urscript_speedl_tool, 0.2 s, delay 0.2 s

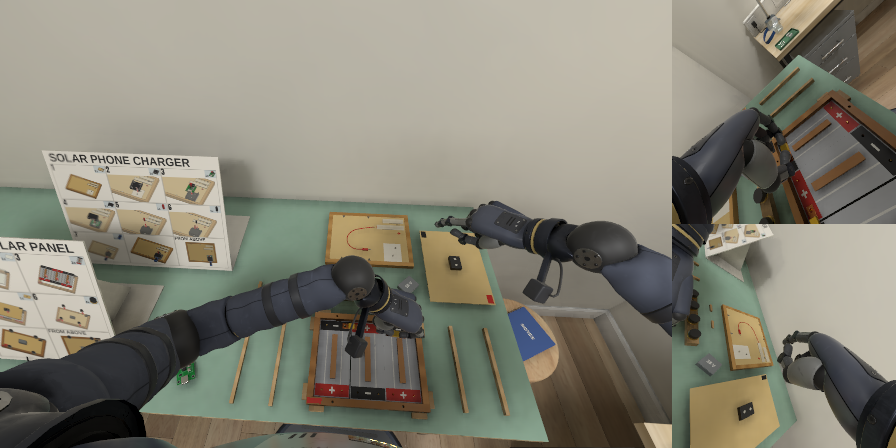R 273 487 342, -5 94 34, -71 -27 65, 0, tips 32 78 94, 29 109 121, 5 40 64, -10 37 59, -22 38 54. L 128 618 189, 0 100 0, -99 0 16, 3, tips 18 -34 106, 19 -58 107, 7 -45 63, -10 -43 56, -22 -41 51. Base. Camera 678, 0 79 62, 100 0 0

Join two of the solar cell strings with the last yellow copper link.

speedl(in_tool([0.000, 0.000, 0.000, 0.00, 0.00, 0.00]), a=5) # right
rq_move(255) # right
set_thumb([0.000, 0.000, 0.000]) # right
set_index([0.000, 0.000, 0.000]) # right
set_middle([0.000, 0.000, 0.000]) # right
set_ring([0.000, 0.000, 0.000]) # right
set_little([0.000, 0.000, 0.000]) # right
speedl(in_tool([0.026, -0.025, -0.002, -0.01, 0.00, 0.04]), a=5) # left
rq_move(255) # left
set_thumb([0.000, 0.000, 0.000]) # left
set_index([0.000, 0.000, 0.000]) # left
set_middle([0.000, 0.000, 0.000]) # left
set_ring([0.000, 0.000, 0.000]) # left
set_little([0.000, 0.000, 0.000]) # left
set_base([0.000, 0.000, 0.00])
